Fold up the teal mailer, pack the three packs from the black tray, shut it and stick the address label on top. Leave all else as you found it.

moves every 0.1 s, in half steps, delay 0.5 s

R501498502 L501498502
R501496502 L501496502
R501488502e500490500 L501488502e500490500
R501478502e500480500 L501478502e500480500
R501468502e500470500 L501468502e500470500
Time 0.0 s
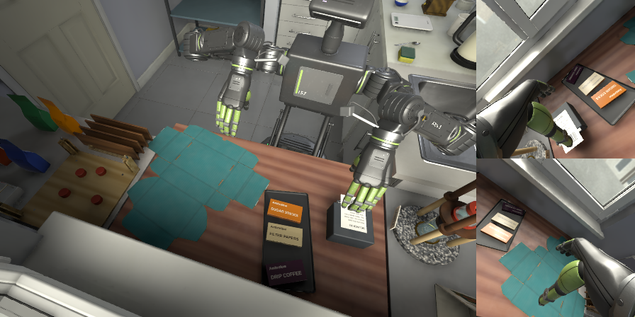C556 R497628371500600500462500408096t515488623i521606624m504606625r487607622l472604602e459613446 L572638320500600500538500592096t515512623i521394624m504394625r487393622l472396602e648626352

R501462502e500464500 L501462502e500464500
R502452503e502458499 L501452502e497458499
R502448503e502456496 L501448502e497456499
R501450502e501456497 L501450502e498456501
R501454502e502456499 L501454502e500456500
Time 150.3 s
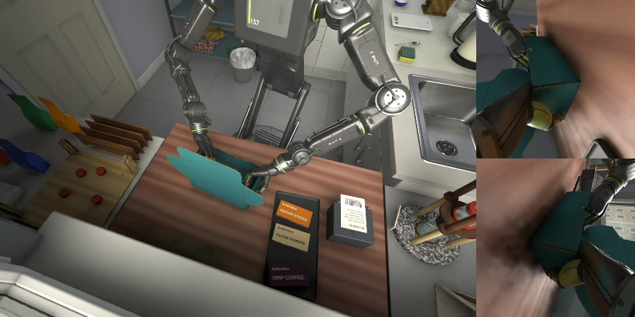C556 R460687363458566438586507449007t516534625i522556624m505556624r487556622l472557609e432635472 L508687336469567433590498457008t514467625i521444624m504444625r487445622l473444609e607616378

R520458498515496478500t499494500i499506500l501507499 L503434512528498493500m500488500r500486500l500490498e487410470
R536480486510498478500t499504501i499494501m499500500r500501500 L495438512528498493500l501496499e489434481
R537502483506498483500 L480456521526498496500e488478491
R523514489501500490500t500504500 L460478526523500503500e477508493
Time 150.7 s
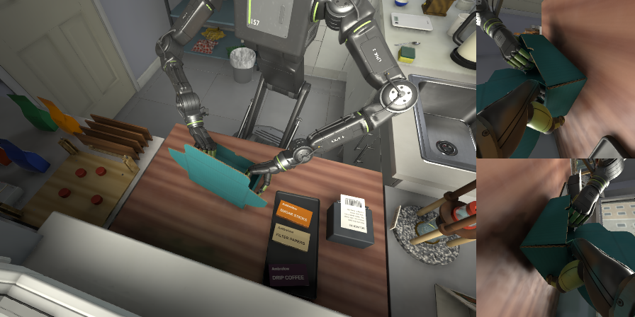C556 R461676364470579447587500451043t516517624i522575625m505575625r487577622l472575610e424624469 L508681337470572438590500457040t515482625i521426626m504427625r487430622l473425610e607605373

R511518496500500496500 L458500523516500507500e473518493
R503518501 L471516517510500506500
R499516503t501501500 L487518510
R500516504 L497516506
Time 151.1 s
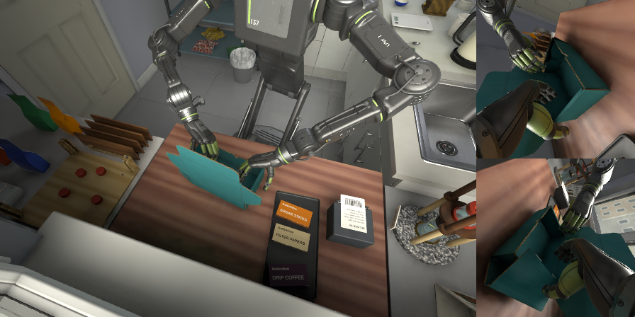C556 R467669363485588455588491453063t515507624i521586625m504584625r488584621l473585609e425622464 L508668340475585454591504458069t515496625i521412625m504412625r487411622l473411609e605592369

R499518503t502501501 L498514501
Rt503502501 L498516501
R497516502501500497500t504502501 L498514501
Rt505502501
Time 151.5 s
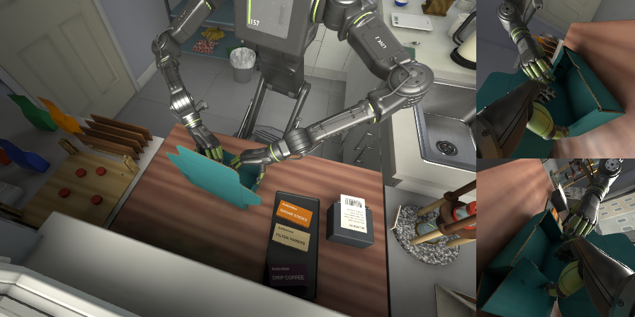C556 R470672361488588455587488453059t514509624i521584626m504584625r488584622l473586609e427623463 L501670345471589463590512459069t515496625i521411625m504411625r487411622l472409609e601596368

Rt506502501 L499510498
Rt507502501 Lt503500500
Rm500499500r500499500l500499500
R497504499t504505500i500496500m500495500r500495500l500495500 Lt504500500
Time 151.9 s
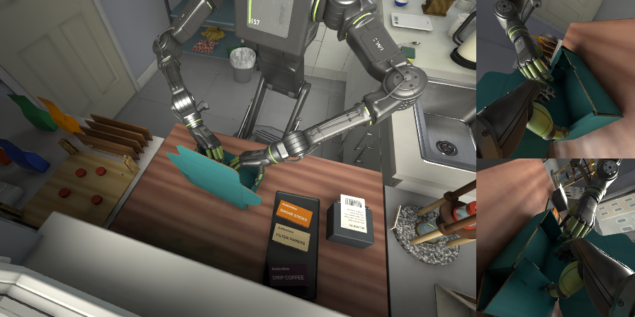C556 R470673362487588455587489453059t512509624i521584626m504584625r488584622l473586609e427624463 L501672345471588463590512459069t513496624i521411625m504411625r487411622l472409609e600598368

R497484499t503504500
R491464505501498490500t503504500i500496500m500496500r500496500
R483450515502496483500t501501500i500499500m500499500l500499500
R472458523504494475500t501508499i500495499m500498499 Lt503500501
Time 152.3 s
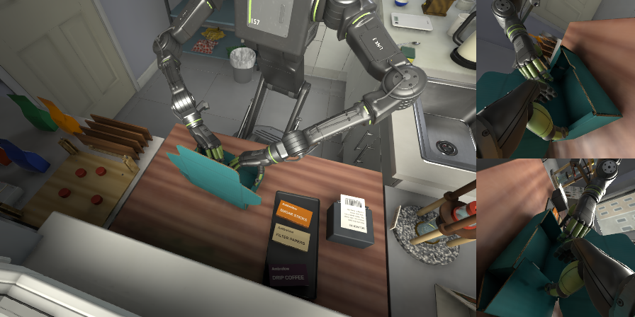C556 R470673362487588454587489453059t512510624i521584626m504583625r488584622l473585609e427624463 L501672345472588462591511459069t513496624i521411625m504411625r487411622l472409609e600597368

R463472528505494469500t501500500i500499500m501500500
R460482530506494466500t500507500i500496500m500497500
R460486530507492464500t499498500i500501500m500500501
R461490528507492464500
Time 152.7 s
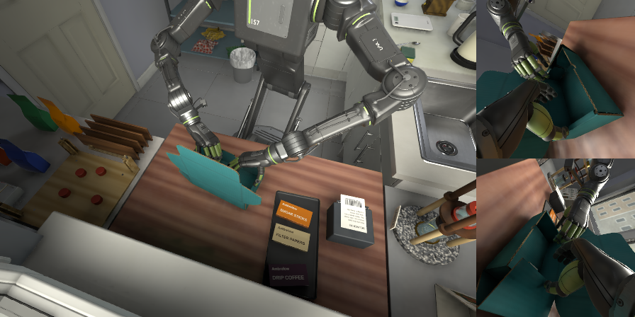C556 R468667363493589456587484454050t515514624i521579626m504579625r488579622l473581609e425622464 L501672344472588462591511460069t515495624i521411625m504411625r487411622l472409609e600597368

R461496525507492464500t500497500m500501500 Lt504500501
R460508523505490465500
R460518519505488465500
R466530513504488467500
